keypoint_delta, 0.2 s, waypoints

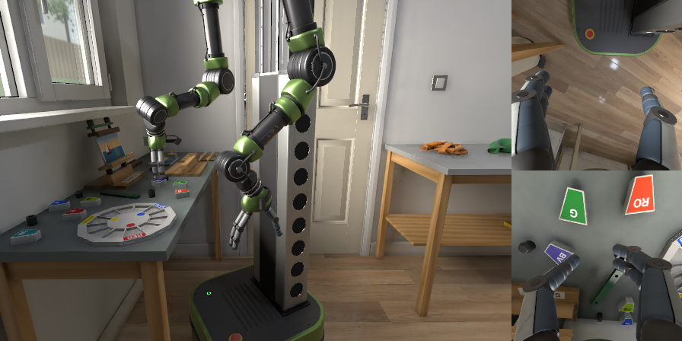R -350 275 986, 0 100 -1, 26 -1 -97, 48, tips 0 -34 146, 12 31 147, -12 31 147. L 2 405 741, 0 100 0, 90 0 44, 126, tips 0 75 145, 12 -74 147, -12 -74 147. Base. Camera 1089, 0 26 96, 100 1 0

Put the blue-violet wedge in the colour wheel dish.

R495499513507501522493500478t500490500i500511500m500511500 L500500500 B500500500
